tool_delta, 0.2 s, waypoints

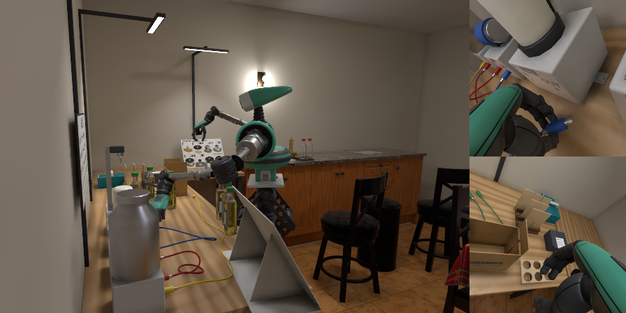R -241 194 2110, 0 100 0, -99 0 15, 32, tips 14 23 124, 24 70 125, 6 70 126, -10 40 66, -22 39 59. L -347 499 1287, -3 100 -3, 15 4 99, 11, tips 14 -34 124, 24 -60 125, 6 -60 125, -10 -40 59, -21 -41 54. Base. Camera 547, 0 15 99, 100 -1 0

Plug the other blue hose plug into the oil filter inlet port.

R500501500500500500501t499500500m499500500r500500500l501500499 L501499470500500501489t501485495i498508498m499506497r500499499l500500499 B500500500
